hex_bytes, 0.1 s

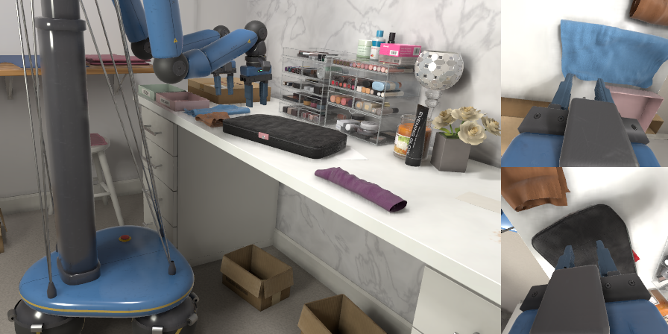R 35 278 1484, 8 100 5, 85 -9 52, 44. L -88 304 1806, 11 97 -20, -85 -1 -52, 44. Base. Camera 1126, 2 32 95, 100 -6 0

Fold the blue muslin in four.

87F82B80D80F81D7F48008097F281080080080086E800800800
